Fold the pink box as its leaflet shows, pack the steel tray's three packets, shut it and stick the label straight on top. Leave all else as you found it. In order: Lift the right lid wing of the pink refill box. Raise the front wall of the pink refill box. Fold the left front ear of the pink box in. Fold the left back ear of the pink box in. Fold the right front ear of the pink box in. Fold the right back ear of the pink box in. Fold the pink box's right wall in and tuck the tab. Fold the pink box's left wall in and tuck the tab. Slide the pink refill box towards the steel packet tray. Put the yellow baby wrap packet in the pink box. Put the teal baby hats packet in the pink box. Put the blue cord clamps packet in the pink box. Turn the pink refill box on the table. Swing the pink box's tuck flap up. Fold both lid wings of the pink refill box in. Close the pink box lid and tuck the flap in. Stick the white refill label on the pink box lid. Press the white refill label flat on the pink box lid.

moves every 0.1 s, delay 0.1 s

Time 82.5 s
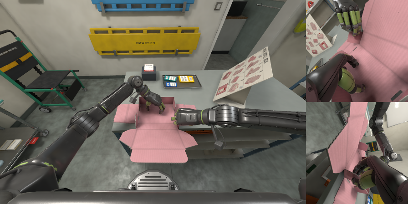C548 R540615319494586551400494497010t515534625i524559626m506559625r490540566l479539560e632549270 L507626346501600501402501521063t514493624i524415625m506415625r490460566l478460560e435592300 E500549

Rt500506500i500494500m500495500
Rt500505500i500494500m500495500 Li501497501
Rt500505500m500495500 Lt502498500m500498501
R499500502497500500500t501511495i498494497m500496497r500500499l500500499
R500500505493500500500t503523489i497489494m499491494r500500497l500500497 Lm500498501
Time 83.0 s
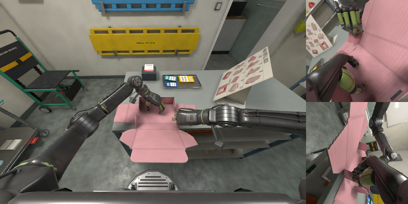C548 R540615319494587550400494497000t515539625i524553626m506553626r490540566l479539560e632548270 L507626346502600501402502521063t514492624i524415626m506415625r490460566l478460560e435593300 E500549

R500499509489500500500t504532483i496484492m499487492l501500497 Lt503497501
R499498512486500500500t504530485r500500497e491487516
R499499513485500500500r500500497l501501497 Li501497500
R500500512484500500500
R500501511484500500500r500500497l500500498 L498517497
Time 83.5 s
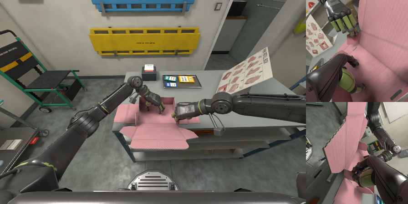C548 R540615324493595530400494499000t517540624i528552625m508553624r490540562l479540555e628544276 L507627346502600501402502521062t514492624i524415626m507414625r490460566l478460560e435593300 E500549

R500502511484499500500m497488493r500500497l500500498 L498517497499500502500
R500503512483499500500
R500504512483500500500r500501497l500501498 Lt503498501
R500505511484500500500i491484492l500501498 L498515497
R500507511484500500500e485507518 L498512497m499498502
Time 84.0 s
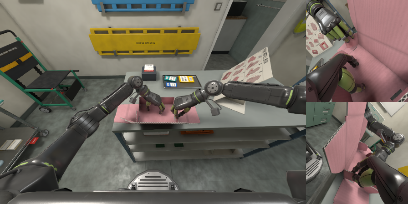C548 R540616329493600501400493501000t517540624i528552625m502552624r490540558l478540552e622546285 L507627346502600501402501521062t515492625i524415626m507414625r490460566l478460560e435593300 E500549

R500508511484500500500e482507519 L497502498e500503496
R500508510484500500500i491484492m503487493r500502499l500501499 L497489499t502500500i500499500m499500501e499496504
R500508507486500500500 L496473501t499496499i499504499m500504499r500500499l501500499
R500507504489499499500 L492460503t499490499i499508500m500508498r500500497l501500498
R500505501494500499500m504485491 L481458505500499500500t500479497i499513499m500512497l501500497
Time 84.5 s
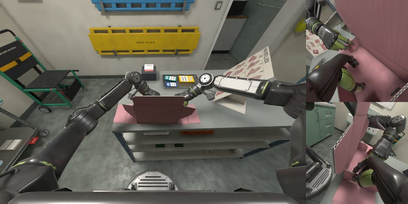C549 R540618333492596473400493502000t515541624i525552625m501553625r490542556l478542551e614550293 L506619346500600500402500521058t516488625i524415625m506416626r490460565l479460559e434590300 E500549

R500504499497500499500 L468462507500499499500t499509500i500494500m500493500r500500501l500501501
L457473505499498495500t499517500i500488500m501488501l500500502
Rt503529485i495482491m501487492 L450484502498496492500l500500502
L446493498498495490500
L443497496498495488500m500499500
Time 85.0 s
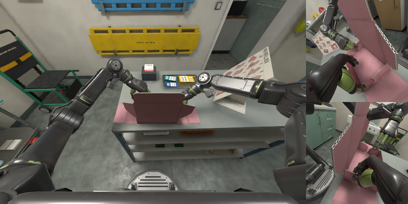C549 R540618333493595469400493502000t515541624i522553625m503553625r490543556l478542551e611551295 L486604348509600499402509517071t515496624i523410625m507410625r490460566l479461559e422585299 E500549

Ri499484492m503485490 L443500495497494487500
L444501493497493487500t500505500i500496500m500495500
L447503488498493486500t500505500i500495500m500494500
Rt503529485i503485493m500488493 L451505483499492485500
L458506481499492486500
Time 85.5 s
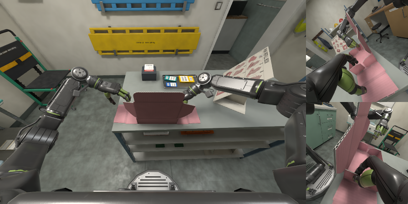C549 R540618333493595469400493502000t514541624i518552625m506553624r490543556l478542551e611551295 L457605344534594499406534505081t515501624i523405625m507405625r490460566l479461559e403590283 E500549

L466505483499494488500
Rt501529486i492483492m498487494 L481503490500497493500
L495501497500499498500
Rm499485492 L501499500
Rt504528486i496484492m501484490
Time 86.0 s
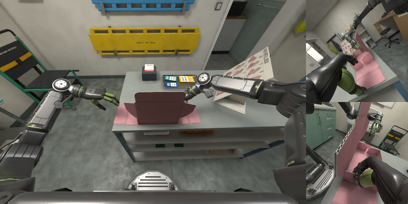C548 R540619333493595469400493502000t513541623i523552625m503554625r490543556l478542551e612551296 L446606339547588502412548497083t515502624i523404625m507404625r490460566l479461559e395594269 E500549

L501499499
hold
Rt505529486i502485494m500486492 L501500498
L502500499
hold
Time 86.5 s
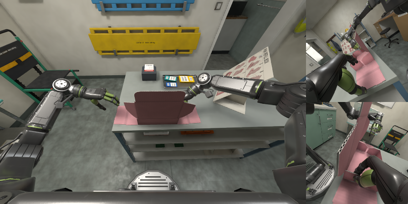C548 R540619333493595469400493502000t514541624i523552625m506554625r490543556l478542551e612551296 L446607339547588502412547498083t515502624i523404625m507404625r490460566l479461559e395594269 E500549

Ri494484492
hold
hold
Lt500501500i500499500
Lt500503500i500497500m499499500r500500503l500501501
Lt500506500i499493500m499495500r499498527l502503513
